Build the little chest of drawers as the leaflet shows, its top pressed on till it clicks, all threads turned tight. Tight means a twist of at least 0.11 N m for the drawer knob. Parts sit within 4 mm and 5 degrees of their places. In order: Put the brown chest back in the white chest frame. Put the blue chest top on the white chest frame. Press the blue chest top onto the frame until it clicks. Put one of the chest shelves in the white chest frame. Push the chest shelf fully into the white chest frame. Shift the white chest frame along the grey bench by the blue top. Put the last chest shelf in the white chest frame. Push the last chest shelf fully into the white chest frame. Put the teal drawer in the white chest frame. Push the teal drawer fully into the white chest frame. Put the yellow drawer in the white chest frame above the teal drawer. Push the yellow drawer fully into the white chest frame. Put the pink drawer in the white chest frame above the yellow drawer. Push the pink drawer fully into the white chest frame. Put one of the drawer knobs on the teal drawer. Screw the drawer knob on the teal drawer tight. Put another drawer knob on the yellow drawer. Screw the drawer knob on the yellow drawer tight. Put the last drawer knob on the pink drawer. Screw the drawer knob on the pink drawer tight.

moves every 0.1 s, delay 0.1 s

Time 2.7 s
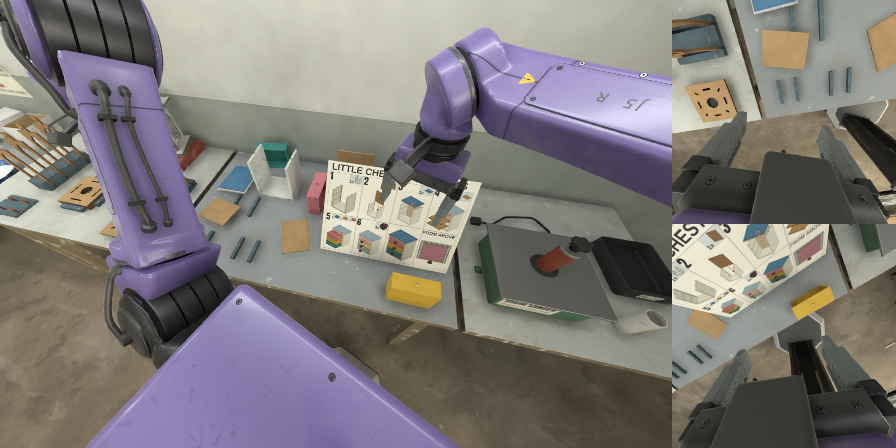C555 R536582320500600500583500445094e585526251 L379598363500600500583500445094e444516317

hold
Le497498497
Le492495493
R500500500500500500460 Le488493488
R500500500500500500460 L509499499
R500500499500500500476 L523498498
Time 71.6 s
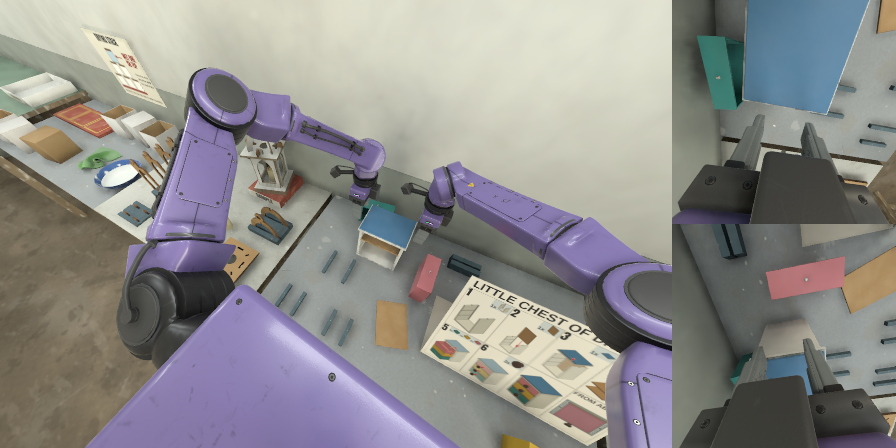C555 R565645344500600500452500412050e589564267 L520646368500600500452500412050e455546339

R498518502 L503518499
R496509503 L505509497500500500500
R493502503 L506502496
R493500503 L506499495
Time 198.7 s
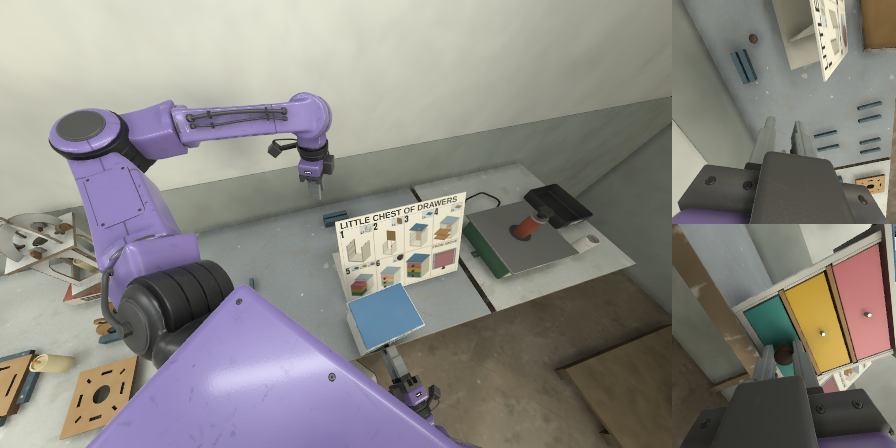C555 R538684272463500593533406513024e610619208 L487614357500600500480500402024e409554327

R500500500475500567500
R500500500474500567500
R500500500476500563500e499500499
R500500500482500545500
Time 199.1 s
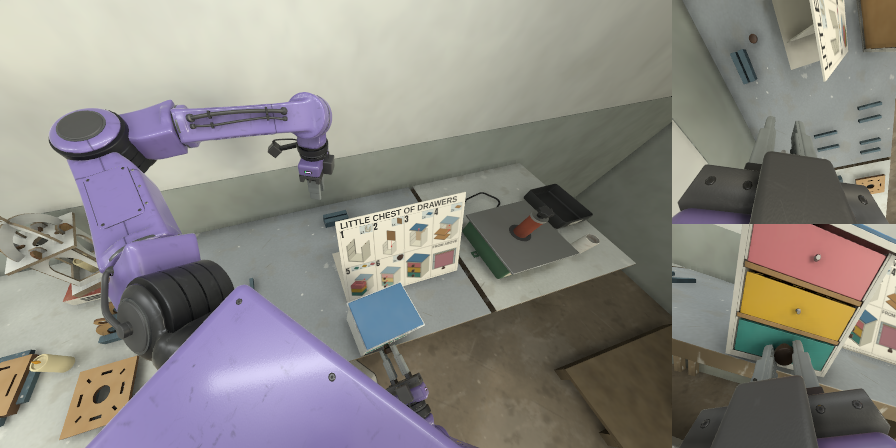C555 R538684272463500593586462534024e610620206 L487614357500600500480500402024e409554327

R500500500490500525500
hold
hold
hold
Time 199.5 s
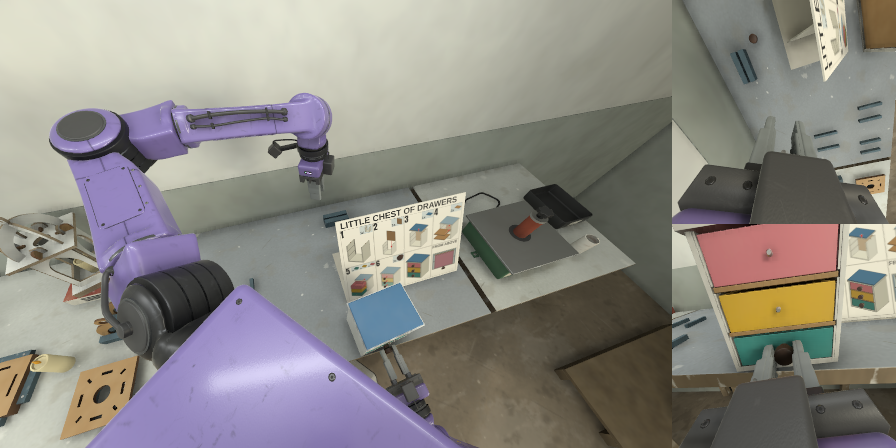C555 R538684272463500593593494537024e610620206 L487614358500600500479500402024e409554327

hold
R500500500509500479510
R500500500517500458507
R500500500524500440500
R500500500525500435500
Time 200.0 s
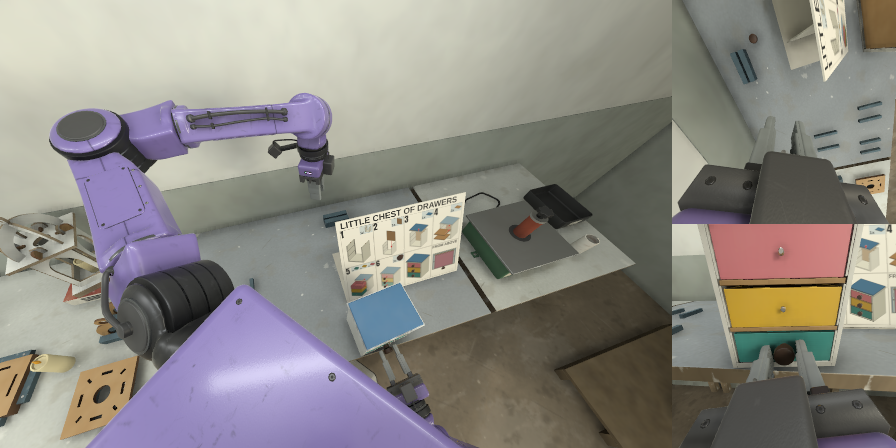C555 R538684272463500593590475536031e610620206 L487614357500600500480500402024e409554327

R500500500526500434500
R500499500526500434500e501499506
R500500500526500433500
R500499500526501433500
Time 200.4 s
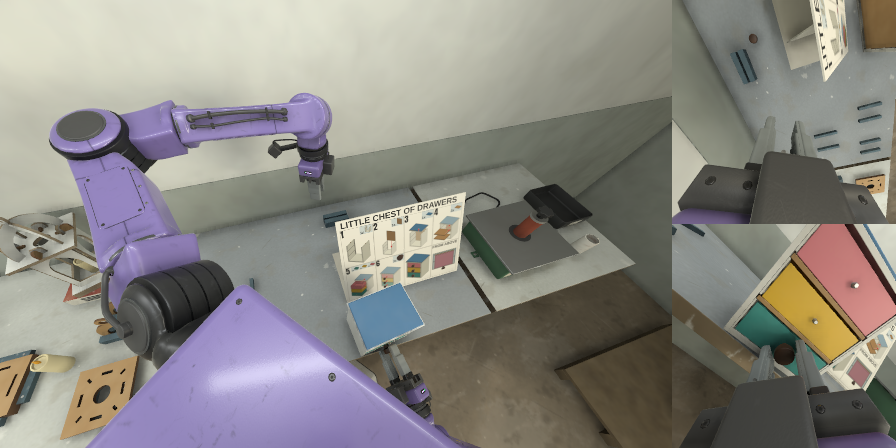C555 R538684272463500593546413518031e610619207 L487614357500600500480500402024e409554327

R500500500526501433500
R500500500526500434500e500500507
R500500500526500434500
R500500500526500434500
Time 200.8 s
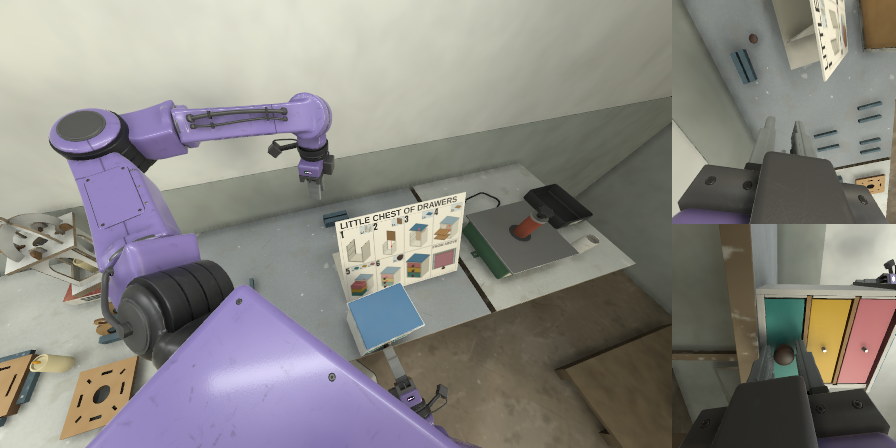C555 R538684272463500593472405489031e610619209 L487614357500600500480500402024e409554327

R500500500526500434500
R500500500526500434500e499499508
R500500500526500433500
R499500500526500433500
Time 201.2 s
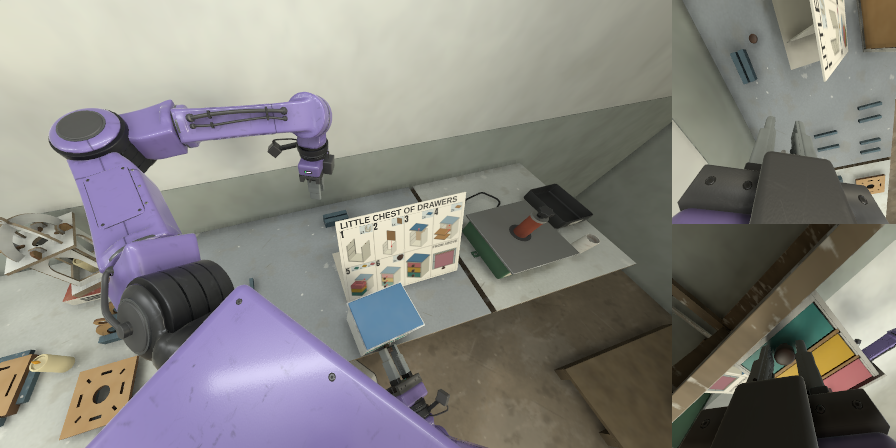C555 R538684272463500593417456467031e610619211 L487614357500600500480500402024e409554327

R500500500526500433500
R500500500526500434500
R500499500526500434500e499498510
R500500500526500434500
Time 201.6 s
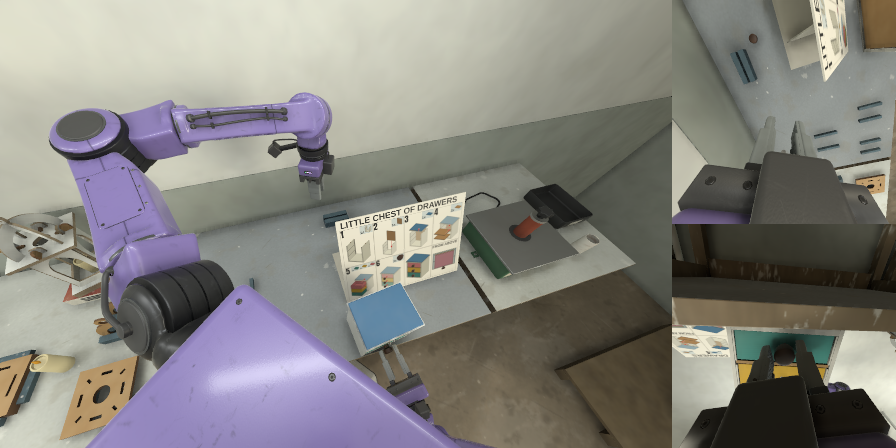C555 R538684272463500593413535465031e610618213 L487614357500600500479500402024e409554327

R500500500526500433500
R500500500526500433500
R500500500526500434500e499498511
R500500500524500437500
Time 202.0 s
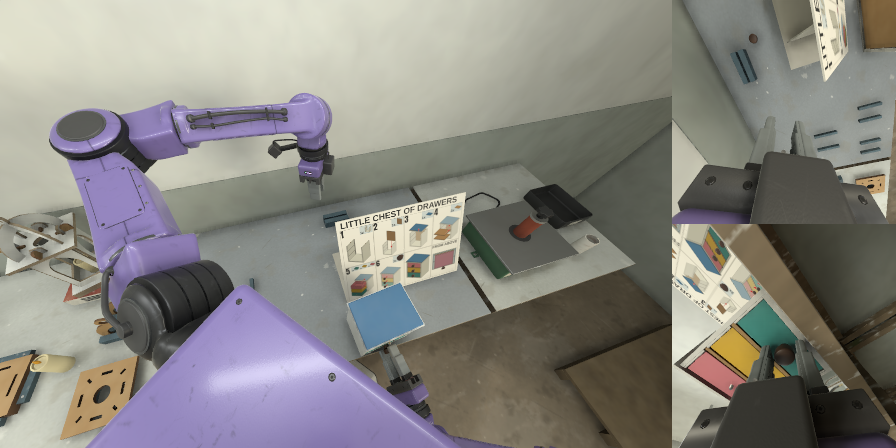C555 R538684272463500593464592486031e610618216 L487614357500600500479500402024e409554327

R500500500518500455500
R500500500510500475500
hold
hold
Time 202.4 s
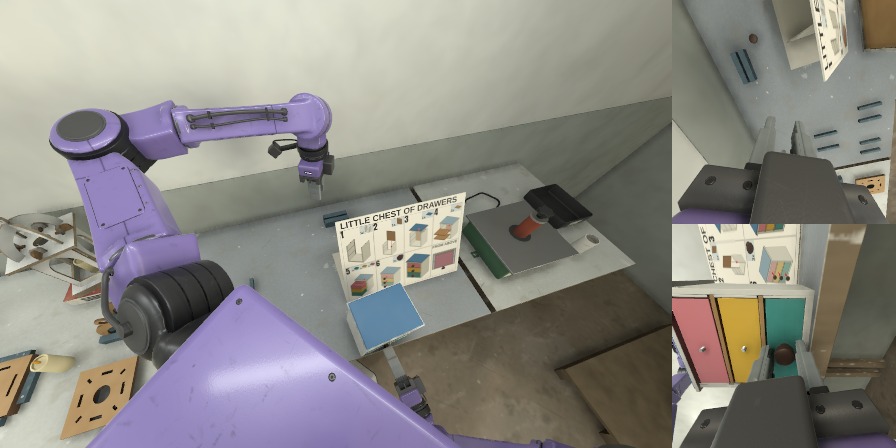C555 R538684272463500593520597509031e609618219 L487614357500600500480500402024e409554327

hold
R500500500491500521484
R500500500483500542500
R500500500476500560500e502501492
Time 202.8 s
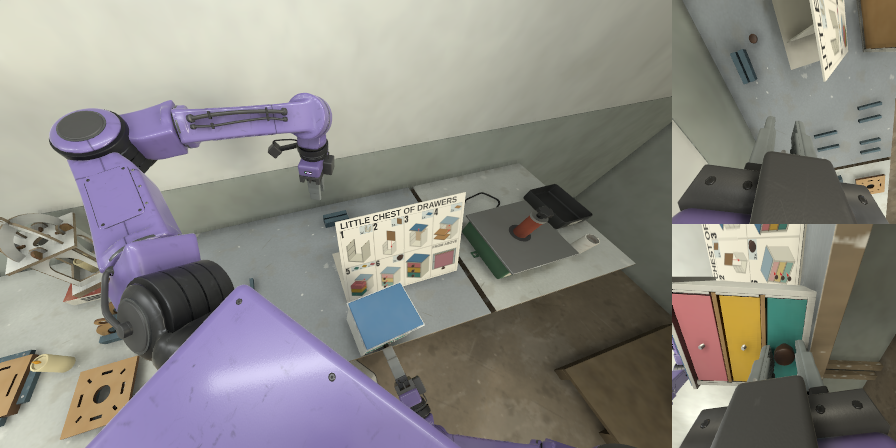C555 R538684272463500593519598508025e609618219 L487614357500600500480500402024e409554327

R500500500475500565500
R500500500474500566500
R500500500474500566500
R500500500474500567500
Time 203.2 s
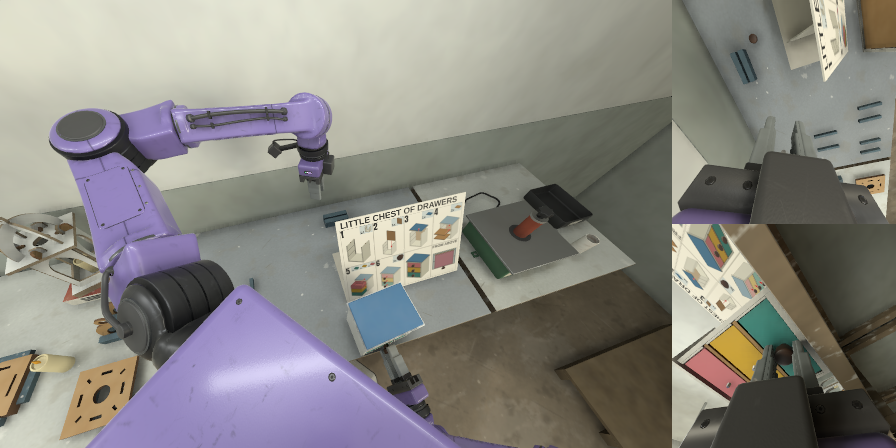C555 R538684272463500593452585481024e610618216 L487614357500600500480500402024e409554327

R500500500474500567500e500501493
R500500500474500567500
R500500500474500566500
R500500500474500566500
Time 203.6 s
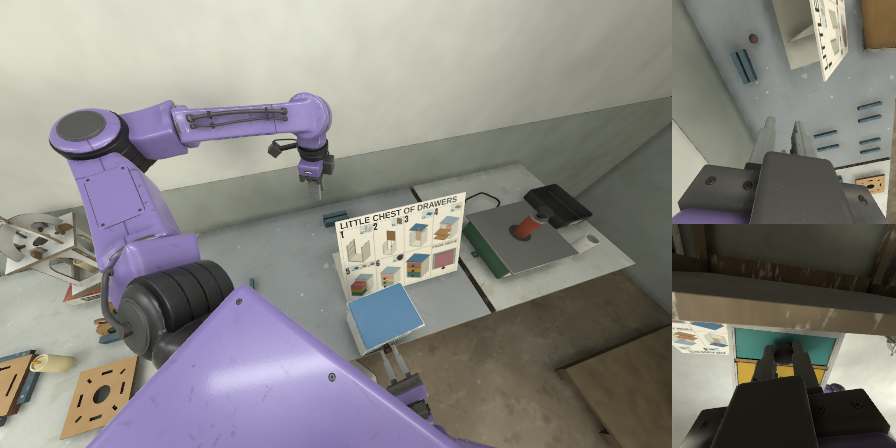C555 R538684272463500593409520464024e610619213 L487614358500600500480500402024e409554327

R500500500474499566500
R500500500474500567500e501501495
R500500500474500567500
R500499500474500567500
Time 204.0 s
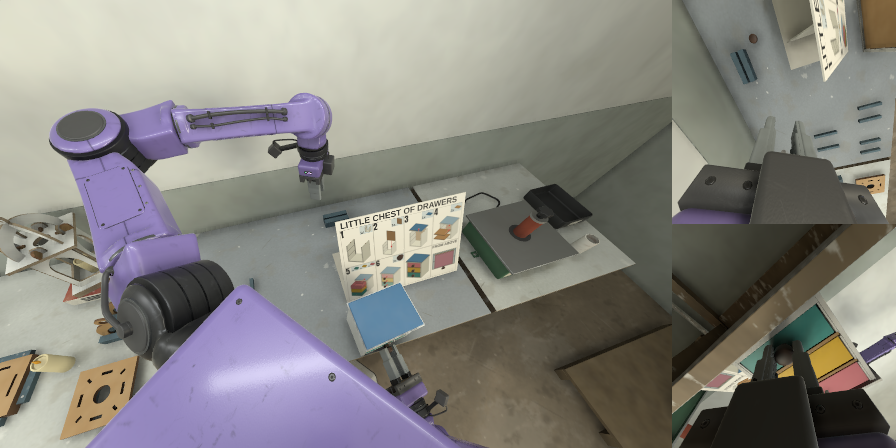C555 R538684272463500593424443470024e610619210 L487614358500600500479500402024e409554327

R500499500474500566500
R500499500474500566500
R500500500474500566500e499501497
R500500500474500567500
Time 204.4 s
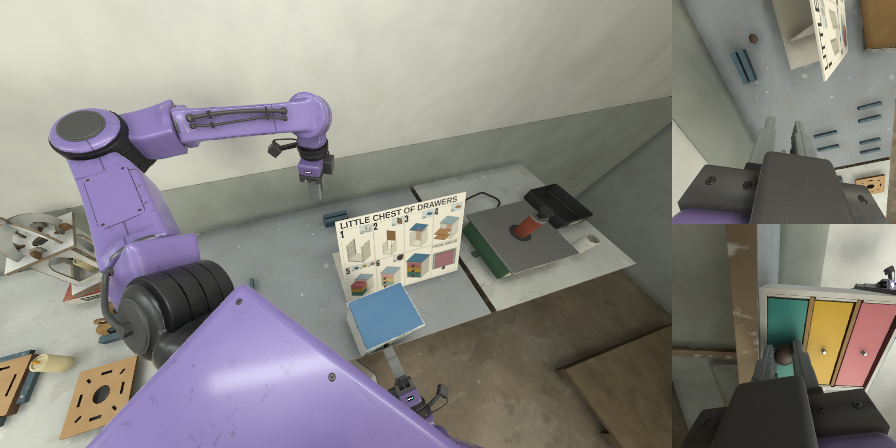C555 R538683272463500593486401495024e610619208 L487614357500600500480500402024e409554327

R500500500475500567500
R500500500474500567500
R500500500474500567500
R500500500474500567500
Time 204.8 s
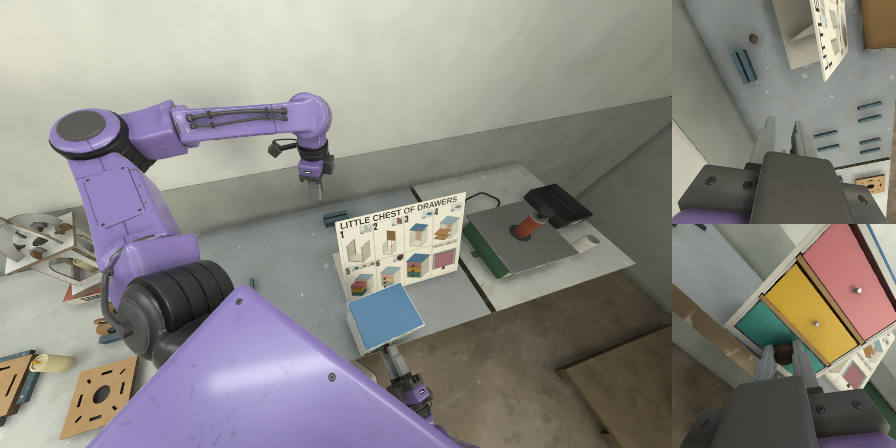C555 R538684272463500593557421522024e610619207 L487614357500600500480500402024e409554327

R500500500475500564500
R500500500482500546500
R500500500490500526500
R500500500496500510500e500499503
